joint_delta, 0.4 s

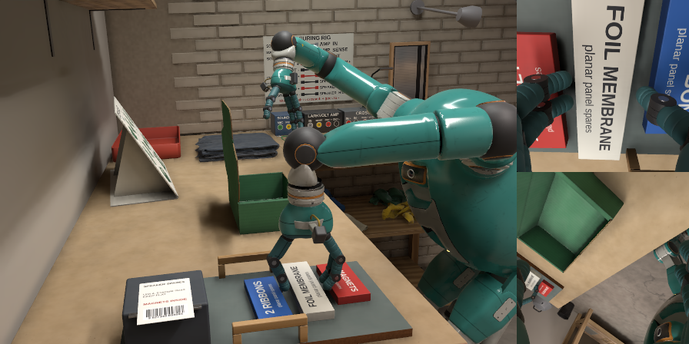R joints 149 89 -88 109 -51 79 11, 469 -170 217, 12 43 -90, -72 -59 -38, 126, tips 0 -75 145, 12 74 147, -12 74 147. L joints 131 89 -104 79 -71 84 14, 559 445 41, 0 -1 -100, 100 -1 0, 56, tips 0 38 145, 12 -35 146, -12 -34 146. Torso joints 340. Base. Camera 748 1202 455, -14 -95 -27, -99 16 -3

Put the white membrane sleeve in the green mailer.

R500499500500500500501500t500500500i500500500m500500500 L493505498510498490503516t500503500i500488501m500487501 B500500500
